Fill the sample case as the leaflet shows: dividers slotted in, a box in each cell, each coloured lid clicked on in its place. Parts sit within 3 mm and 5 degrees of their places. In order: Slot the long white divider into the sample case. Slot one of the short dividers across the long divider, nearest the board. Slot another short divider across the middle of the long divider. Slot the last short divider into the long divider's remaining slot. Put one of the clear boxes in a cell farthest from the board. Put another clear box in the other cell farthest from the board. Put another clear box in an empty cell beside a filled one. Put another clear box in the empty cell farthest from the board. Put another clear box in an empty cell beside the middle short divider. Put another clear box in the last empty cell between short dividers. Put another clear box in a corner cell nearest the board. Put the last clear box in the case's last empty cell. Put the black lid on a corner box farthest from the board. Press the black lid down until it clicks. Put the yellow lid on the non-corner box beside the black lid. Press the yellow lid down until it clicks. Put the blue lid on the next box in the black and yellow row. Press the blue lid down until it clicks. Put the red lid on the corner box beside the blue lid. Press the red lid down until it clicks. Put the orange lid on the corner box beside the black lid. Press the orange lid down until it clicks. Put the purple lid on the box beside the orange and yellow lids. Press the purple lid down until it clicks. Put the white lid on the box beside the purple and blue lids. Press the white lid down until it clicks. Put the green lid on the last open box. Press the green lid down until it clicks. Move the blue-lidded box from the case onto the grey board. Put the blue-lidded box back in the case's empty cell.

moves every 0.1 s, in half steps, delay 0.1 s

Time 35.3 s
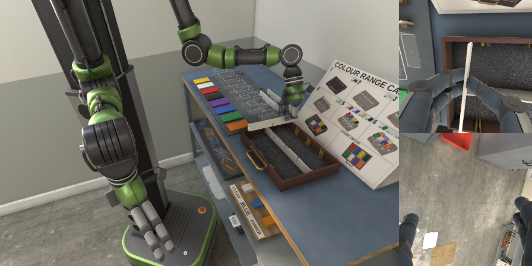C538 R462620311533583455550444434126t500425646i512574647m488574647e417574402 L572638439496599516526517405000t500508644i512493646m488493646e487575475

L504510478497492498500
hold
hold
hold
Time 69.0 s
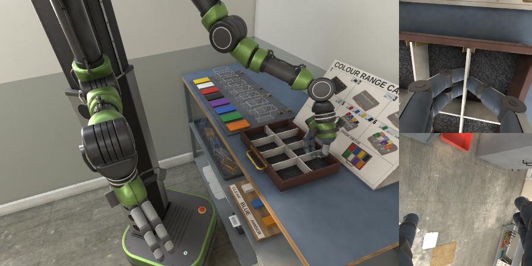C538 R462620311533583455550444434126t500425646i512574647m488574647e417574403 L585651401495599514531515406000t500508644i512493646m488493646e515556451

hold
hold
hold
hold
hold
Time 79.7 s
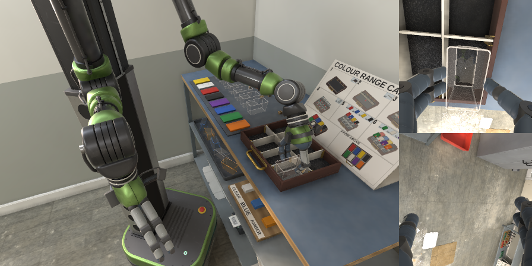C538 R462620311533583455550444434126t500425646i512574647m488574647e417574403 L561644384499600500531500405046t500532645i512469647m488469647e492570457

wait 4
Lt500497499i500503499m500503499
Lt500501500i500501500m500501500
Lt500502500i500498500m500498500
Lt500503500i500497500m500497500
hold
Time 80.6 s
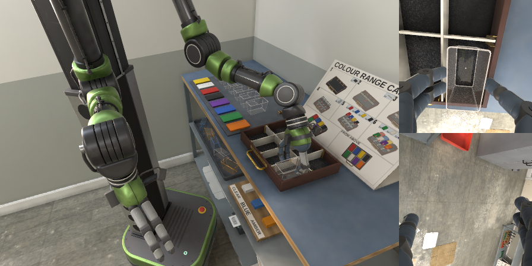C538 R462620311533583455550444434126t500425646i512574647m488574647e417574403 L561646384499600500531500405049t500534645i512468647m488468647e492570457

hold
L499488502
L499466502
L498454523
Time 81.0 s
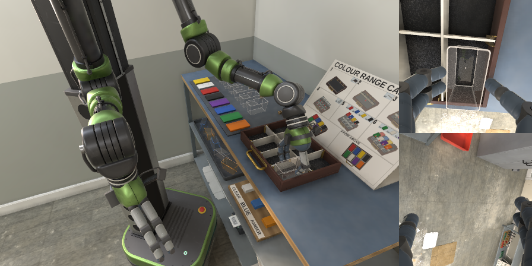C538 R462620311533583455550444434126t500425646i512574647m488574647e417574403 L561645384499600500531500405053t500535645i512466647m488466647e492570457

L495454558
L493466596
L491480622
L489492635
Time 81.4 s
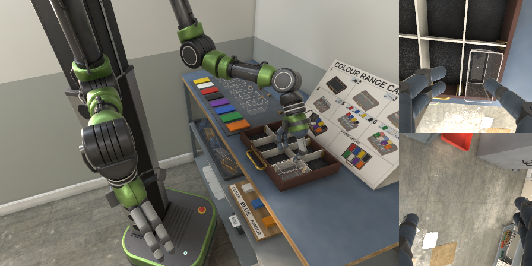C538 R462620311533583456550444434126t500425646i512574647m488574647e417574403 L560638394499600500531500405053t500535645i512466647m488466647e488573462

L489498638
L489498638
L490498636
L488498637
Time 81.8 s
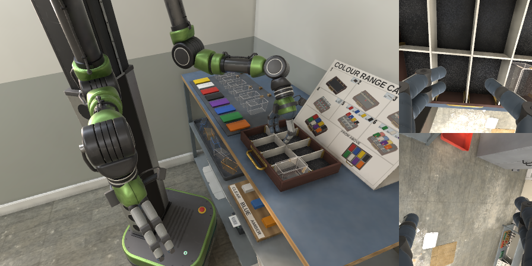C538 R462620311533583455550444434126t500425646i512574647m488574647e417574402 L558637417499600499531499405053t500535645i512466647m488466647e478576474

L488500637
L488500637
L489498638
L489498638
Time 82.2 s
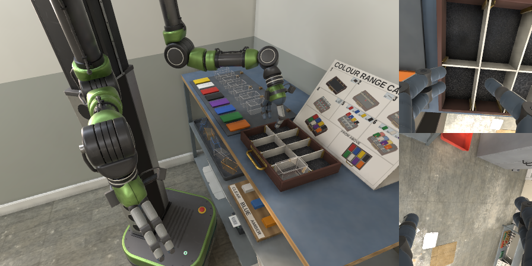C538 R462620311533583455550444434126t500425646i512574647m488574647e417574402 L556637440499600499531499405053t500535645i512466647m488466647e469578480

L489498638
L489498635501500498500
L488500637
L489500635
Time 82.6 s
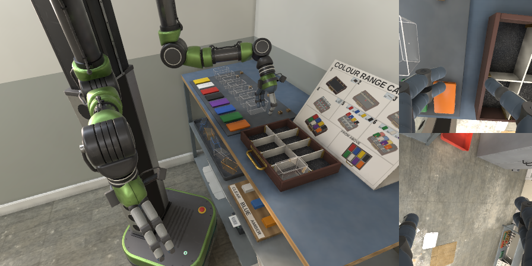C538 R462620311533583455550444434126t500425646i512574647m488574647e417574402 L555637463500600499531499405053t500535645i512466647m488466647e464578482

L489500635503500500500
L491498622
L493498599
L496498566
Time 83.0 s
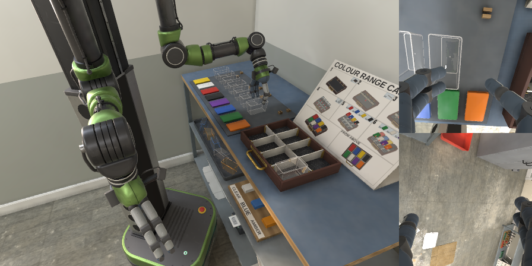C538 R462620311533583455550444434126t500425646i512574647m488574647e417574402 L553637485500600499531499405053t500535645i512466647m488466647e463578482

L497500535
hold
hold
hold
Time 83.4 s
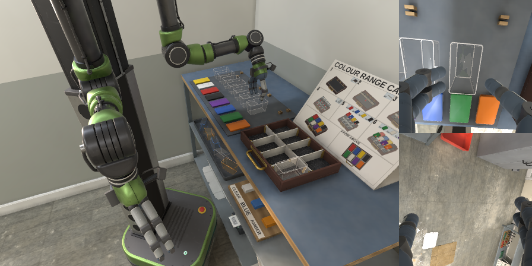C538 R462620311533583455550444434126t500425646i512574647m488574647e417574402 L552637491500600500531500405053t500535645i512466647m488466647e465578482

L497498500
L499500502t500502500i500498500m500498500
L499510502
L499522502
L497536500
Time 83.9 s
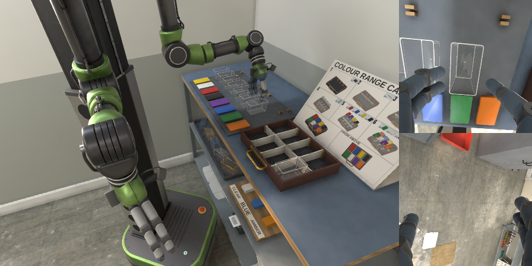C538 R462620311533583455550444434126t500425646i512574647m488574647e417574402 L553638491500600500531500405056t500537645i512464647m488464647e465578482

L497542500
L497540500
L500530500
L498518499
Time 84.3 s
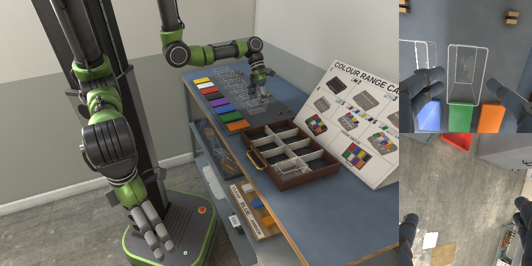C538 R462620311533583455550444434126t500425646i512574647m488574647e417574402 L552645491500600500531500405056t500537645i512464647m488464647e465578482

L498508499
hold
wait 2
Lt500495500i500505500m500505500
hold
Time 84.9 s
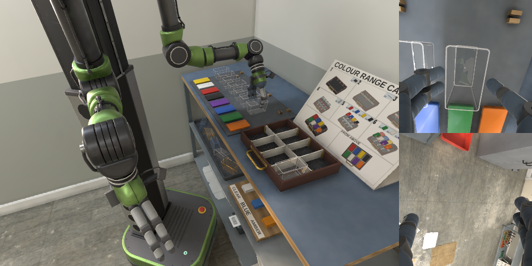C538 R462620311533583455550444434126t500425646i512574647m488574647e417574402 L552647491500600500531500405056t500537645i512464647m488464647e465578482

Li500505500m500505500
Li500502500m500502500
Lt500494499i500504499m500504499
Lt500490498i500507499m500507499
L499488502t500489497i500508498m500508498
L500468500t500489498i500509499m500509499
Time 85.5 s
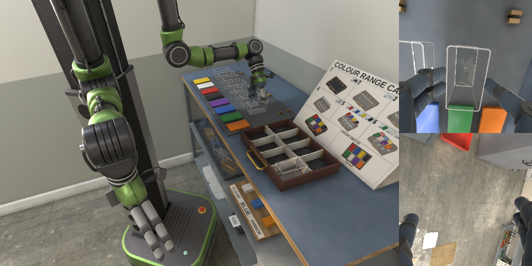C538 R462620311533583455550444434126t500425646i512574647m488574647e417574402 L552647491500600500531500405047t500532645i512468646m488468646e465578482

L505448484
L512434457i500510498
L522436425m500509498
L531448399t500491498i500509498
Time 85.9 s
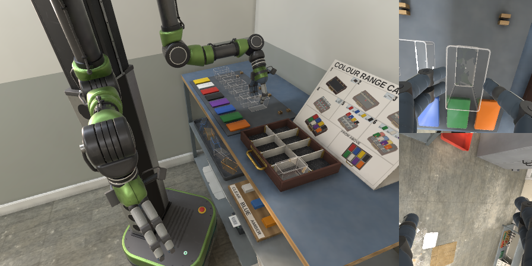C538 R462620311533583455550444434126t500425646i512574647m488574647e417574402 L554640489500600500531500405046t500531645i512469647m488469647e465578482

L537464381500500500500t500492499i500507499m500508499
L540474373m500507499
L541482372
L542488370t500492499i500506499m500506499
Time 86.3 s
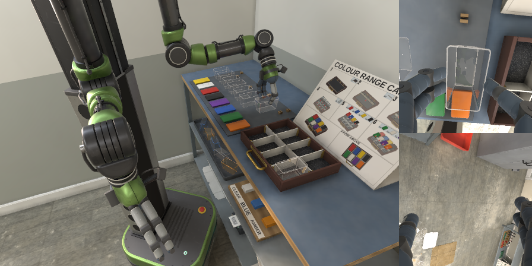C538 R462620311533583455550444434126t500425646i512574647m488574647e417574402 L560633470500600501531501405046t500532645i512469647m488469647e468578482

L542492370t500493499
L540496369
L540498369t500494499i500505499m500505499
L540498369
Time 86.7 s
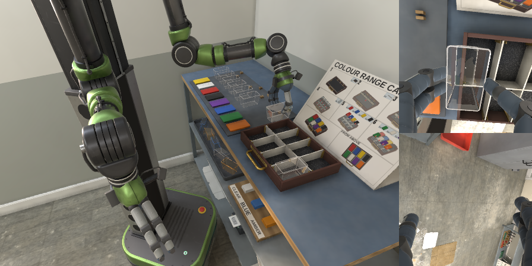C538 R462620311533583455550444434126t500425646i512574647m488574647e417574402 L567631448500600501531501405046t500532645i512469647m488469647e477577480

L542498370
L541498372
L541498372
L541500372500500500500
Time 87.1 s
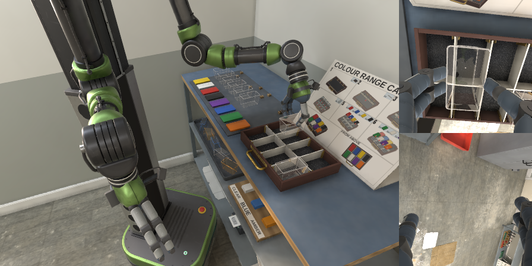C538 R462620311533583455550444434126t500425646i512574647m488574647e417574402 L575631426499600501531501405046t500532645i512469647m488469647e489574473

L541502372
L540508373
L534512389
L527512411
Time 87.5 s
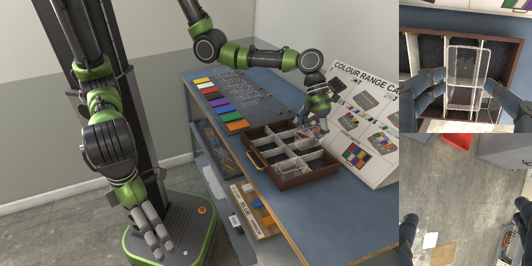C538 R462620311533583455550444434126t500425646i512574647m488574647e417574403 L582632405499600501531502405046t500532645i512469647m488469647e502568462

L517510443
L507504470
hold
hold
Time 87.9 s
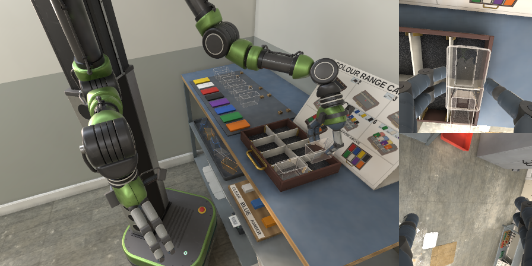C538 R462620311533583455550444434126t500425646i512574647m488574647e417574403 L586634392499600501531502405046t500532645i512469647m488469647e509561454

hold
hold
hold
hold
L500498503
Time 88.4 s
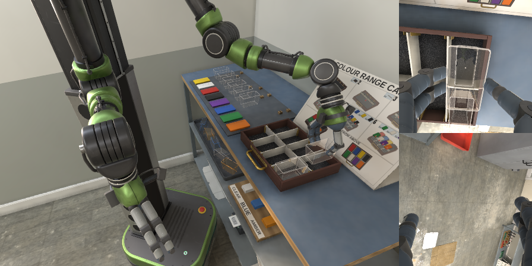C538 R462620311533583455550444434126t500425646i512574647m488574647e417574403 L586634392499600501531501405046t500532645i512469647m488469647e509561453

hold
hold
hold
L498516503
L498532503
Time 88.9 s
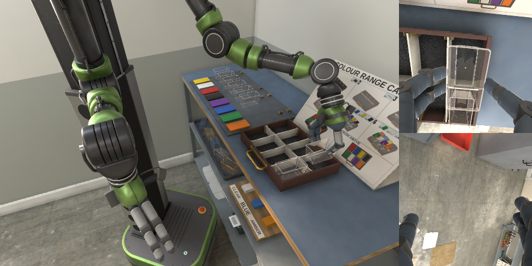C538 R462620311533583455550444434126t500425646i512574647m488574647e417574403 L587634392499600501531501405046t500532645i512469647m488469647e509561453

L498548503498500499500
L498552503
L498546503497500500500
L498534503
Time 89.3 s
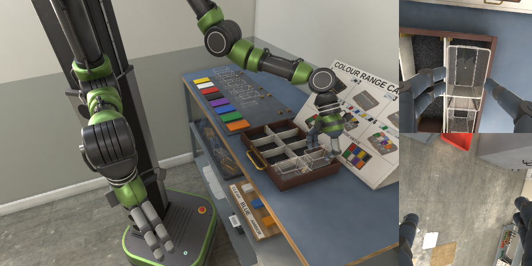C538 R462620311533583455550444434126t500425646i512574647m488574647e417574403 L586642393500600500531501405046t500532645i512469647m488469647e511560453

L499520502
L499508502
hold
hold
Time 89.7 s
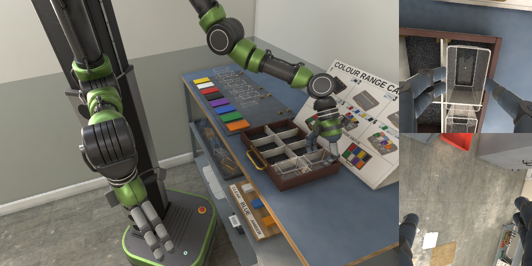C538 R462620311533583455550444434126t500425646i512574647m488574647e417574403 L586646393499600500531500405046t500532645i512469647m488469647e513558452

Lt500495499i500504499m500504499
Lt500498500i500501500m500501500
Lt500501500i500499500m500499500
Lt500502500i500498500m500498500
Lt500503500i500497500m500497500
Li500498500
L499494502
